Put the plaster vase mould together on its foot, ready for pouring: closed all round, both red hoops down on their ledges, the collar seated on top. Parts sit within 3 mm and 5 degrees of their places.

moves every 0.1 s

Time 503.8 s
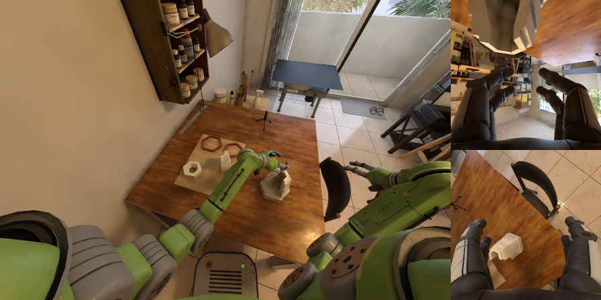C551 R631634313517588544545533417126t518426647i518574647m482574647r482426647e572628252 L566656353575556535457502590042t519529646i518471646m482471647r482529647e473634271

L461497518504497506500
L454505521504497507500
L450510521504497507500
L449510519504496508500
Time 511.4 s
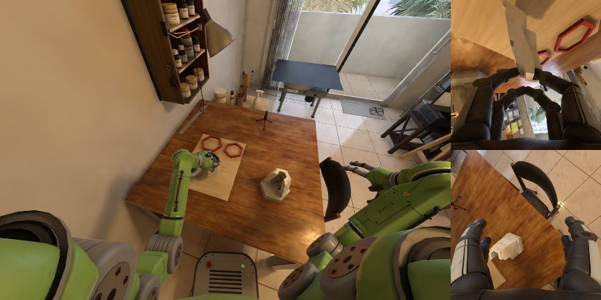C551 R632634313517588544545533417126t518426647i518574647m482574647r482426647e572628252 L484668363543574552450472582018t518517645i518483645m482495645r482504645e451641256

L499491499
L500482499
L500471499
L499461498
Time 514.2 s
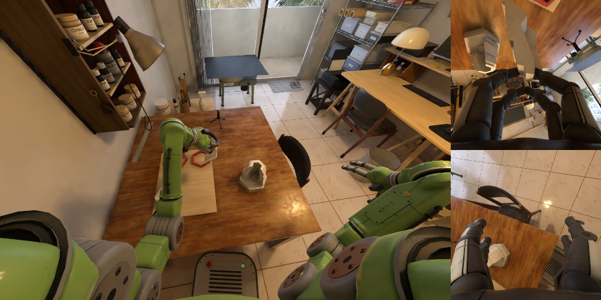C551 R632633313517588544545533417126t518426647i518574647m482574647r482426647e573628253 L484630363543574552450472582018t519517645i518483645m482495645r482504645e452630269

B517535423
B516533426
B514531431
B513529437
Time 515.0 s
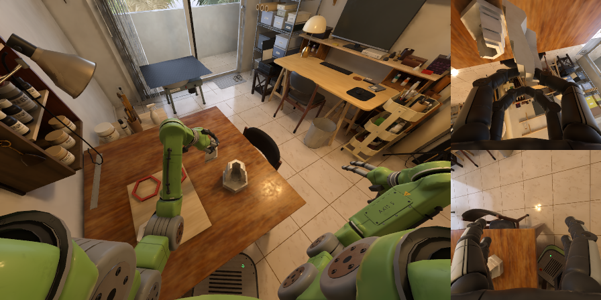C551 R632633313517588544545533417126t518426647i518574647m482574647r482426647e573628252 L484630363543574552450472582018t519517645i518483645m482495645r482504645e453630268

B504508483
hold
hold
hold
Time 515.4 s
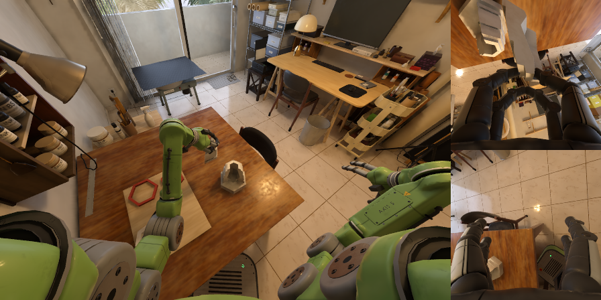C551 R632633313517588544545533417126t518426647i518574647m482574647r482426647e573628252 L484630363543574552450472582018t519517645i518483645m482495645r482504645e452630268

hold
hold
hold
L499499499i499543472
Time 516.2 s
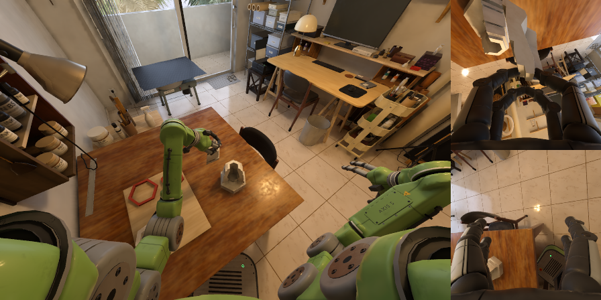C551 R632633313517588544545533417126t518426647i518574647m482574647r482426647e572628252 L488631361547574548456473585018t519517645i518483645m482495645r482504645e452630268

L522501481498516498500i499542472
L523502478497518498500i499542472
L522501475497519498500i499542472
L521501474497519498500i499542472
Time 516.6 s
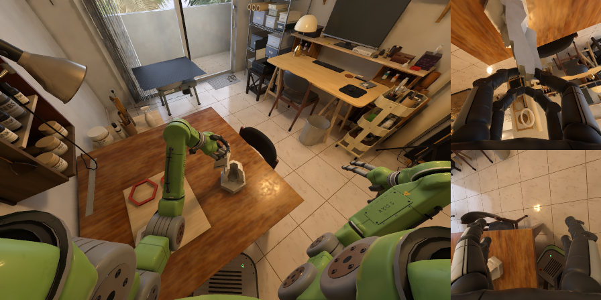C551 R631633313517588544545533417126t518426647i518574647m482574647r482426647e572628252 L497632353558574534475477594018t519517645i518483645m482495645r482504645e453629268

L519501472497519498500i499542471
L516501472497519498500i499542471
L511502472496519499500i499542471
L507503472496519500500i499542472
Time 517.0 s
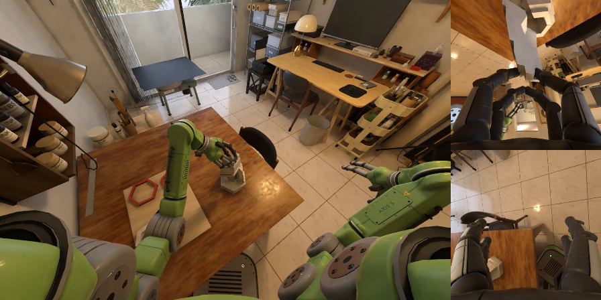C551 R631633313517588544545533417126t518426647i518574647m482574647r482426647e572628252 L506633341567573513501481598018t519517645i518483645m482495645r482504645e454627268

L504507474496519500500i499542472
L503513478496519500500i499542471
L503523485496519500500i499542471
L503531494496518500500i499542471
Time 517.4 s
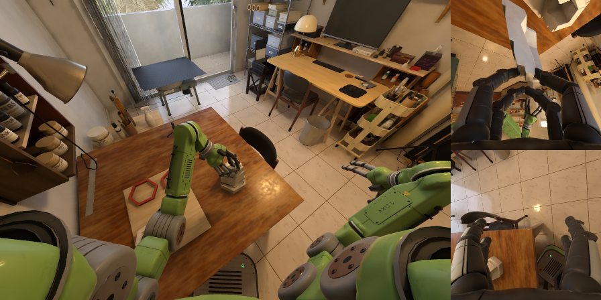C551 R631633313517588544545533417126t518426647i518574647m482574647r482426647e572628253 L508639330567573487532488594018t519517645i518483645m482495645r482504645e455625269

L502540506497514500500i499542471
L500545515498510500500i499542471
L499542520499506500500i499542471
L498535521i499542471
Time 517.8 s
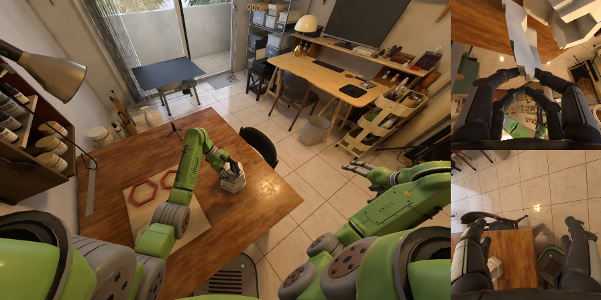C551 R631633313517588544545533417126t518426647i518574647m482574647r482426647e572628252 L509656333563572473547492588018t519517645i518483645m482495645r482504645e456627277

L498524516501500500500i498542471
L498514510i498542471
L498506505i498542472
Li498542472
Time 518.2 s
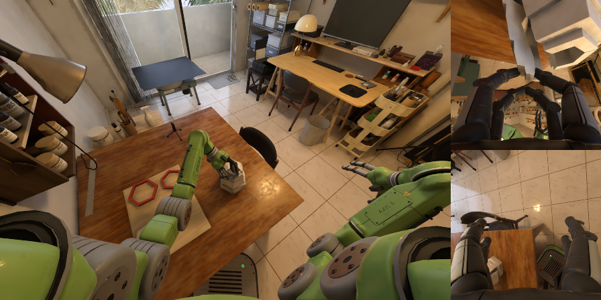C551 R631633313517588544545533417126t518426647i518574647m482574647r482426647e572628252 L509666340563572472548492587018t519517645i518483645m482495645r482504645e457628282

Li498542472
Li498542471
L499499500i498542471
L498503503499500498500i498542472
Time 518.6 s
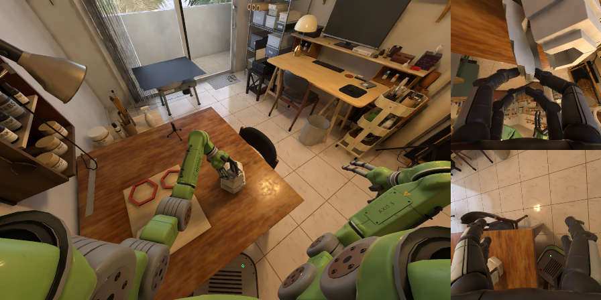C551 R631633313517588544545533417126t518426647i518574647m482574647r482426647e572628252 L509666340563573473548491587018t519517645i518483645m482495645r482504645e457629282

L498506506498500497500i498542472
L498507509498500497500i498542471
L499507510499500497500i498542471
L499505509i498542472
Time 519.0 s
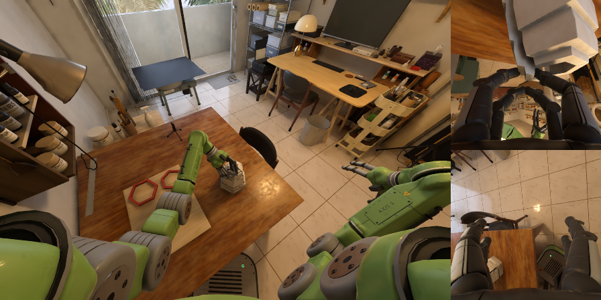C551 R631633313517588544545533417126t518426647i518574647m482574647r482426647e572628252 L509670344566569470548492587018t519517645i518483645m482495645r482504645e456628286

L498502507500499499500i498542472
L498501504i498542472
L499501502i498542471
L499501500i498542471
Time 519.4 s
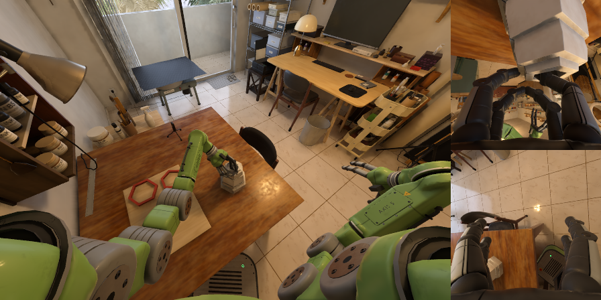C551 R631633313517588544545533417126t518426647i518574647m482574647r482426647e572628252 L509671347567568470547492588018t519517645i518483645m482495645r482504645e456627288

Li498542472
Li498542472
Li498542472
L499499500i498542472
Li498542472
L499499499i498542472
Li498542472
Lt500476488i498538477m500536473r500463473
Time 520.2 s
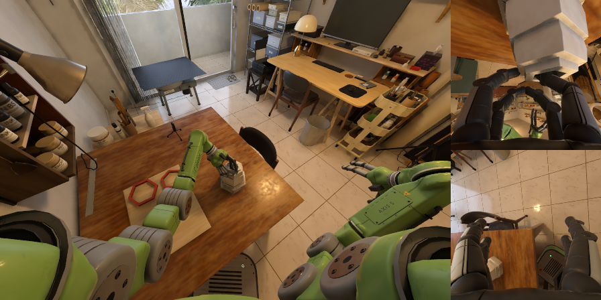C551 R631633313517588544545533417126t518426647i518574647m482574647r482426647e572628252 L509671347567568470547492588018t518517645i518483645m482495645r482504645e456627289

Lt500490496i499518493m500517491r500483491
Lt500501500i500500501m500499500r500501500
Lt500501500i500499500m500498500r500502500
Lt500501500i500499500m500497500r500503500
Lt500501499i500499499m500497499r500503499
Lt500504500i500497500m500495500r500505500
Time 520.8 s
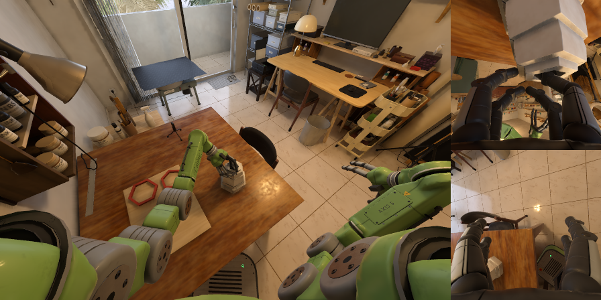C551 R631633313517588544545533417126t518426647i518574647m482574647r482426647e572628252 L509671347567568470547492588024t519520645i518480646m482491646r482508646e456627289

L499500499t500507501i500494501m500489501r500511501
Lt500505501i500493501m500487501r500514501
Lt500502501i500496501
Lt500499500i500501500r500507500
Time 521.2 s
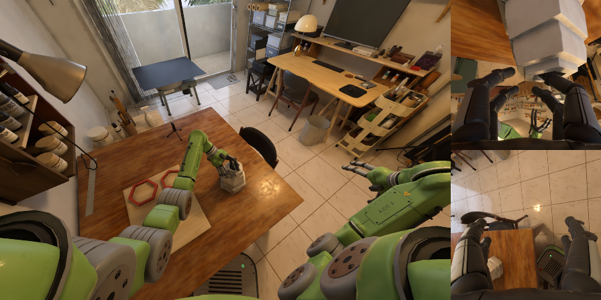C551 R631633313517588544545533417126t518426647i518574647m482574647r482426647e572628252 L509671347567568470547492588036t519525646i518474646m482479646r482520646e456627289

L499496499t500497500i500503500r500503500
L499492498
L499487498
L499484498
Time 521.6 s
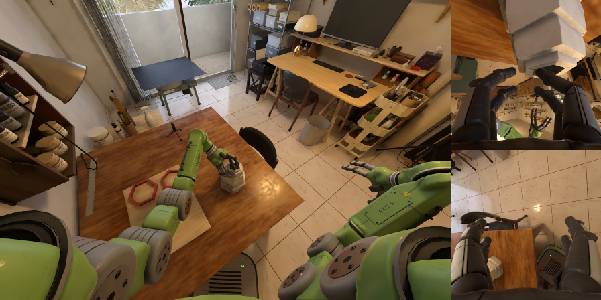C551 R631633313517588544545533417126t518426647i518574647m482574647r482426647e572628252 L509668347567568471547492588030t519522646i518477646m482477646r482523646e456626288

L499482499
L499481499
L499483499
L499487499
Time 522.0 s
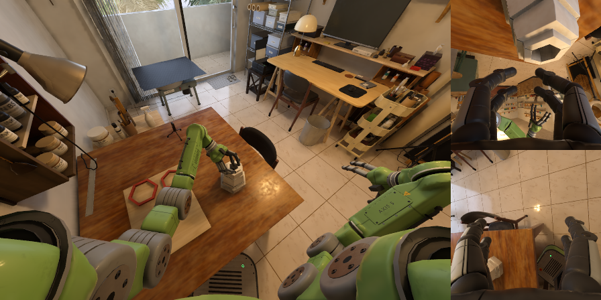C551 R631633313517588544545533417126t518426647i518574647m482574647r482426647e572628252 L509661347567568471547491588030t519522646i518477646m482477646r482523646e456624289

L499492499
L499497499
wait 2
Lt500501500
Lt500509503i500492502m500492502r500508502
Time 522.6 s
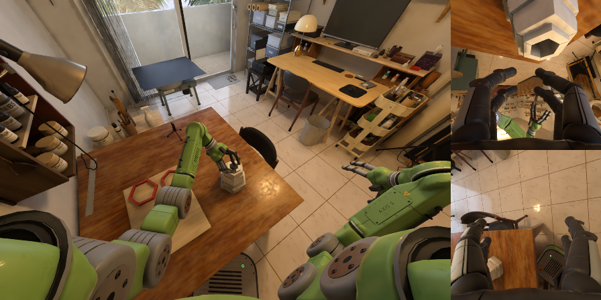C551 R631633313517588544545533417126t518426647i518574647m482574647r482426647e572628252 L509659347567568470547492588030t519522646i518477646m482477646r482523646e456623289

Lt500533503i500467503m500467503r500533503
Lt500558493i500442494m500442494r500558494
Lt500564480i500436483m500436483r500564483
Lt500544480i500451479m500450479r500549479
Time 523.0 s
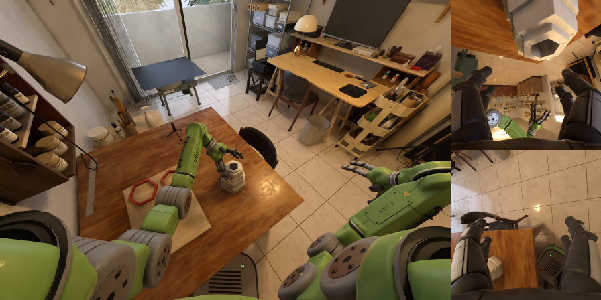C551 R631633313517588544545533417126t518426647i518574647m482574647r482426647e572628252 L509659347567568470547492588126t519579642i518425644m482425644r482575644e456623289

Lt500522486i500473484r500527484
hold
Lt500509493
Lt500500499i500511508m500511508r500489508
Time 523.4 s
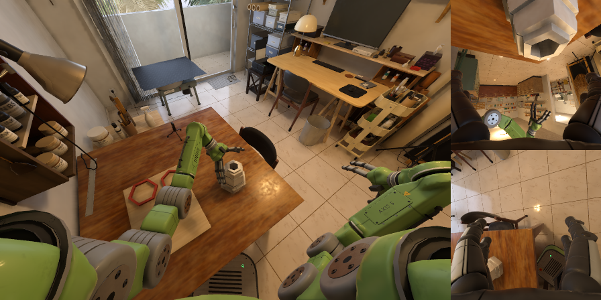C551 R631633313517588544545533417126t518426647i518574647m482574647r482426647e572628252 L509659347567568470547492588126t519600629i518398629m482398629r482601629e456623289

L495500501500499501500t500490507i500512507m500513507r500488507
L490502503499497502500t500493505i500508504m500508504r500492504
L482505506499494504500
L473508509499492506500
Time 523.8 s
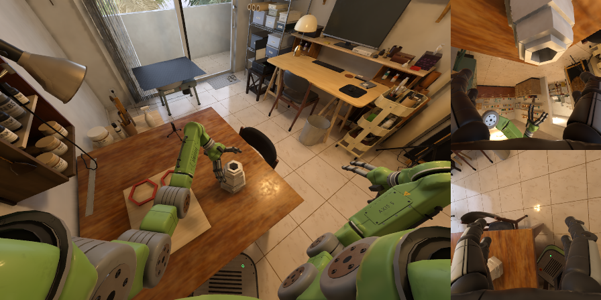C551 R631633313517588544545533417126t518426647i518574647m482574647r482426647e572628252 L505660349566570473543494590126t519592634i518409635m482409635r482591635e455623289

L464510511498489508500
L458511513498487509500
L454512512498486510500
L453513511498485510500
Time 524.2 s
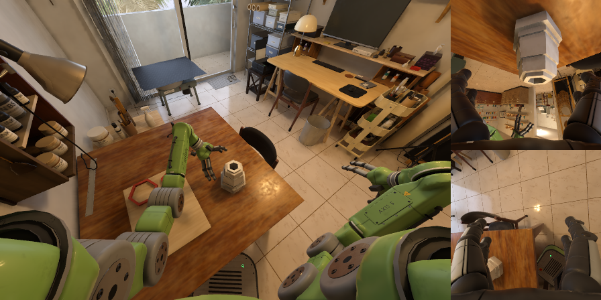C551 R632633313517588544545533417126t518426647i518574647m482574647r482426647e572628252 L488666355561577482526502597126t519592634i518408635m482408635r482592635e450624289

L454513509498485510500
L453513507497485510500
L452513505497485509500
L452513503498485509500
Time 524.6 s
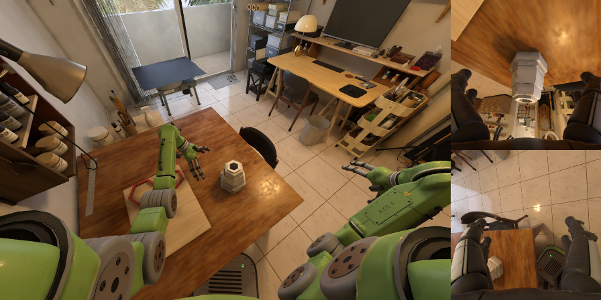C551 R632633313517588544545533417126t518426647i518574647m482574647r482426647e572628252 L467672359553585492503508600126t519592634i518408635m482408635r482592635e444625287

L452513501498485509500
L452513499497485509500
L452513497497484509500
L452512496497484509500
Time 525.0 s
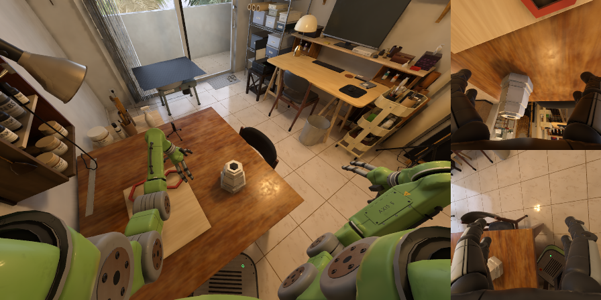C551 R632633313517588544545533417126t518426647i518574647m482574647r482426647e573628252 L446678359543590499478511597126t519592634i518408635m482408635r482592635e438627285

L452512494497485509500
L452512493497485509500
L453513491497485509500
L453512489498484509500
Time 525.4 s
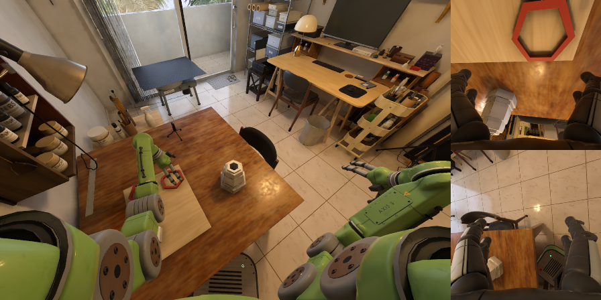C551 R632633313517588544545533417126t518426647i518574647m482574647r482426647e573628252 L425684356531595503456512589126t519592634i518408635m482408635r482592635e433628283

L453513486498484509500
L454513484497484509500
L455512483497484508500
L456512482497485508500
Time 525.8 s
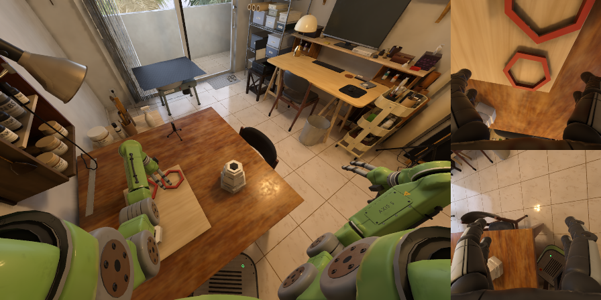C551 R632633313517588544545533417126t518426647i518574647m482574647r482426647e573628252 L405690350519598505434509575126t519592634i518408635m482408635r482592635e429630279

L456513480497485508500
L457513479497484509500
L462511479498485508500
L467509480498488507500
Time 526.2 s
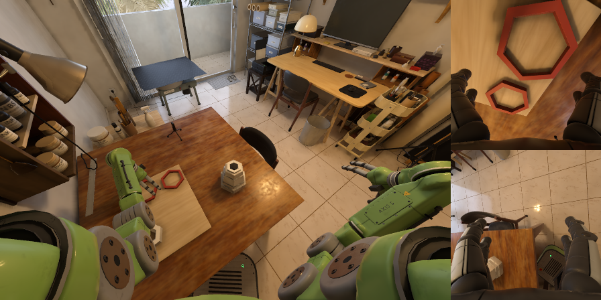C551 R632633313517588544545533417126t518426647i518574647m482574647r482426647e573628252 L386695341507600503418504557126t519592634i518408635m482408635r482592635e425631276

L476508484498491505500
L484505489499494504500
L491502494500496503500
hold
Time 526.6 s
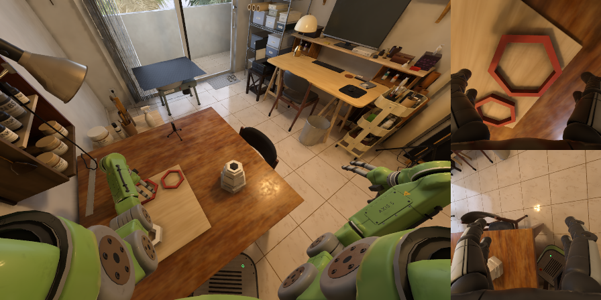C551 R632633313517588544545533417126t518426647i518574647m482574647r482426647e573628253 L378698337501600502412500548126t519592634i518408635m482408635r482592635e424632274

L500499499500500500500
hold
hold
L500503499
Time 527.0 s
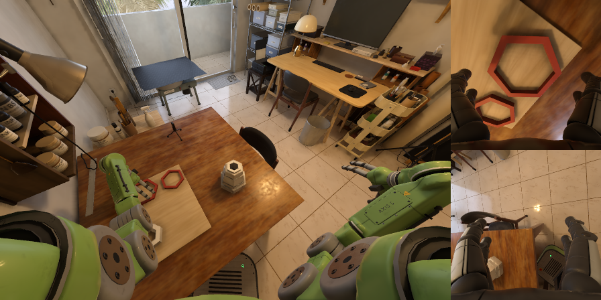C551 R632633313517588544545533417126t518426647i518574647m482574647r482426647e573628252 L378698336501600502412500548126t519592634i518408635m482408635r482592635e424632274

L501508499
L501513498
L501517499
L501518499
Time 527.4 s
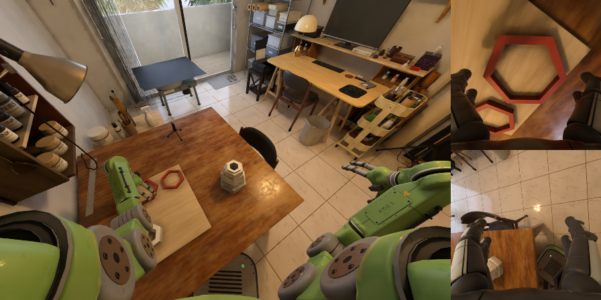C551 R632633313517588544545533417126t518426647i518574647m482574647r482426647e573628253 L378705336501600501412500548126t519592634i518408635m482408635r482592635e424633274

L501516499
L500513498
L500510499
L500506499
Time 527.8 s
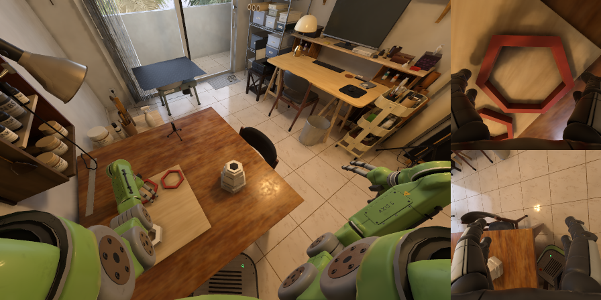C551 R632633313517588544545533417126t518426647i518574647m482574647r482426647e573628252 L378710336501600501412500548126t519592634i518408635m482408635r482592635e423633275

hold
hold
Li500501501r500499501
Lt500494505i500506505m500506504r500494505
Lt500489509i500512509m500511508r500488509
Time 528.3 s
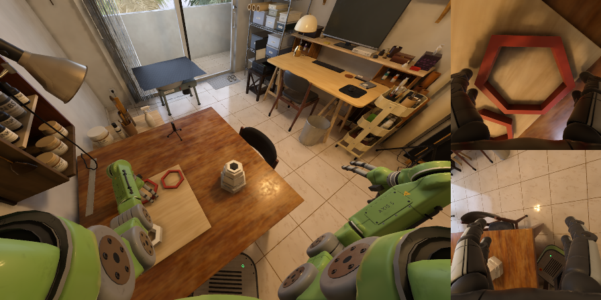C551 R632633313517588544545533417126t518426647i518574647m482574647r482426647e573628252 L378710336501600502412500548126t519589637i518411637m482410637r482589637e423633275

Lt500489508i500512508m500512508r500488508
Lt500488507i500512507m500512507r500488507
Lt500496501i500508503m500508503r500492503
Lt500483505i500530508m500529508r500470508
Lt500469507i500552508m500551509r500448508
Lt500464507i500559506m500558507r500440506
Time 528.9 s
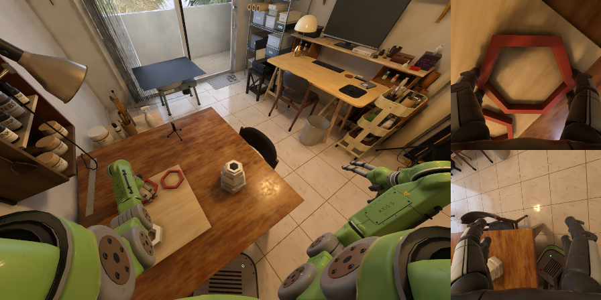C551 R632633313517588544545533417126t518426647i518574647m482574647r482426647e573628253 L378710336501600502412500548126t519579643i518421643m482420642r482580642e423633275

L500496499
L500490499
L500481500
L500474500
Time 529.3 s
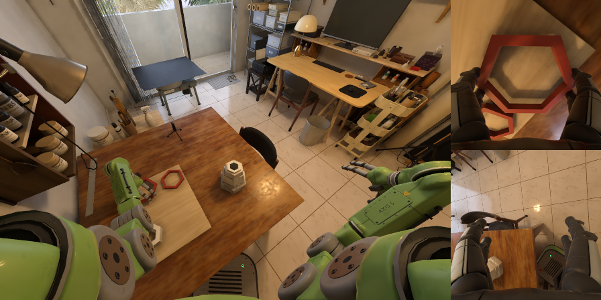C551 R632633313517588544545533417126t518426647i518574647m482574647r482426647e573628252 L378706336501600502412500548126t521578643i518421643m482420642r482579643e424633274

L500475499
L500481499t497466507i501556506m501555507r501444506
L500489499t497469507i501552507m501551507r501448507
Lt497471507i501549508m501548508r501451508
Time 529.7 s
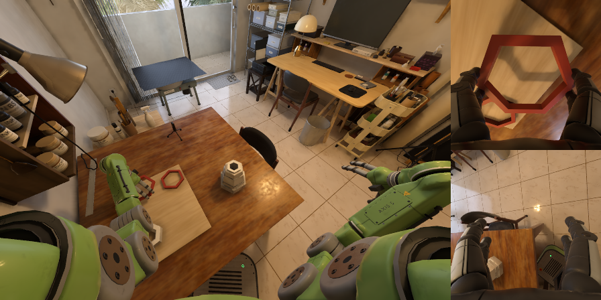C551 R632633313517588544545533417126t518426647i518574647m482574647r482426647e573628253 L378698336501600502412500548126t520578643i518421643m482420642r482579643e424632274

Lt497472507i501548508m501546508r501452508
L500499499i501546508m501545508r501454508
Lt497473507i501545508m501544508r501455508
L504497502i501544508m501543508r501455508
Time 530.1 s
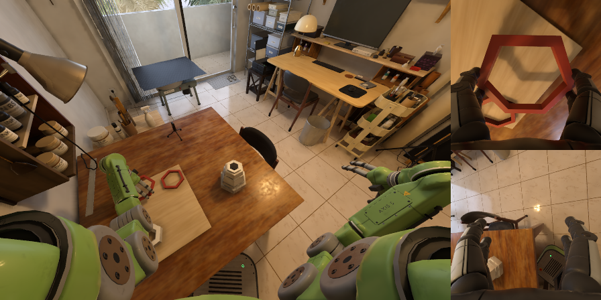C551 R632633313517588544545533417126t518426647i518574647m482574647r482426647e573628252 L378698336501600502412500548126t520579643i518421643m482420642r482579643e424632274

L509495507t497472507i501546508m501545508r501453508
L517492513t497466507i501556506m501554507r501443506e505500507
L526488519t497465507i501557506m501556507r501442506e508500509
L534485524i502557506m502556507r502442506e511497511
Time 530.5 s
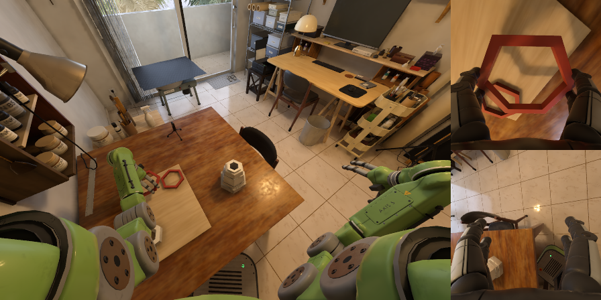C551 R632633313517588544545533417126t518426647i518574647m482574647r482426647e573627253 L387694343501600502412500548126t520578643i518421643m482420642r482579643e427632276

L540482526t497465507i502557506m502556507r502442506e513494513
L543481526i502557506m502556507r502442506e514494513
L545481524i502556506m502555507r502443506
L547482522t497468507i502552507m502551507r502447507
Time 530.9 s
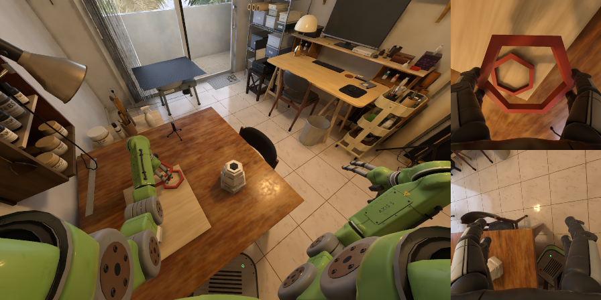C551 R632633313517588544545533417126t518426647i518574647m482574647r482426647e573628252 L406686355500600502412499548126t520578643i518421643m482420642r482579643e433630281

L547482520t497470507i502549508m502548508r502450508
L548482517t497471507i502547508m502546508r502452508
L549481516t497472507i502546508m502545508r502453508
L549482513t497473507i502545508m502544508r502454508
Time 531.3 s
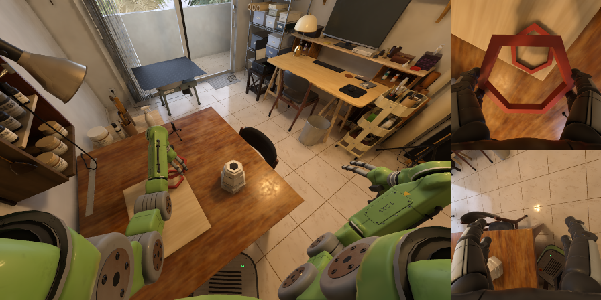C551 R632633313517588544545533417126t518426647i518574647m482574647r482426647e573628252 L427679362500600502412499548126t520579643i518421643m482420642r482579643e440626285

L550481511500501499500i502545508m502543508r502455508
L550482508t496473507i502544508m502543508r502455508
L551482506t497467507i502553507m502551507r502446507
L551482504t497465507i502556506m502555507r502442506
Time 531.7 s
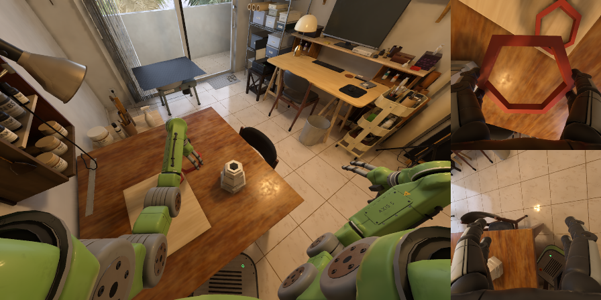C551 R632633313517588544545533417126t518426647i518574647m482574647r482426647e572628252 L449671366500600502413499549126t520579643i518421643m482420642r482579643e448623289

L551481502t497464507i503557506m503555507r503442506
L551482499i503557506m503555507r503442506
L551482497i503557506m503556507r503442506
L551482494i503557506m503556507r503442506e522491503
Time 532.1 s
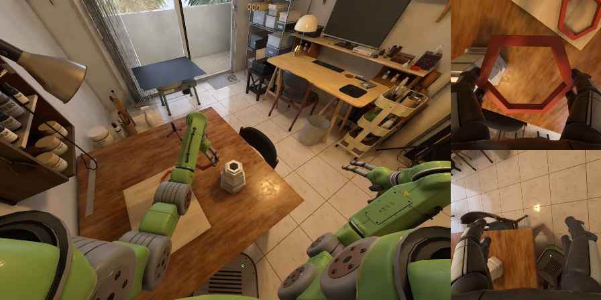C551 R631633313517588544545533417126t518426647i518574647m482574647r482426647e572628252 L469664366500600502413499549126t520578643i518421643m482420642r482579643e457618290

L551482492t496467507i503554507m503552507r503445507e522492503
L550482490t496469507i503550507m503549508r503449507
L549482488t496471507i503548508m503546508r503451508
L549487485i503547508m503545508r503452508
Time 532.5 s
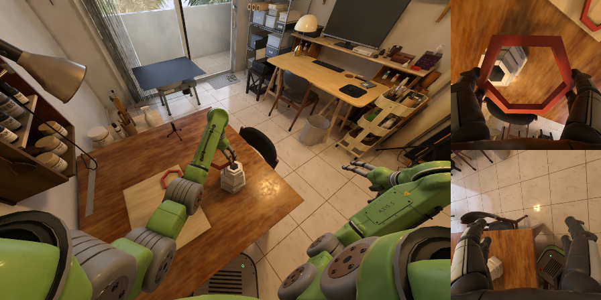C551 R631633313517588544545533417126t518426647i518574647m482574647r482426647e572628252 L494656362501600502413500549126t519579643i518421643m482420642r482579643e467614290

L549491483t496472507i503546508m503544508r503453508
L539505484i503545508m503543508r503454508
L527520488t496473507i503545508m503543508r503454508
L514525493t497467507i503553507m503551508r503446507
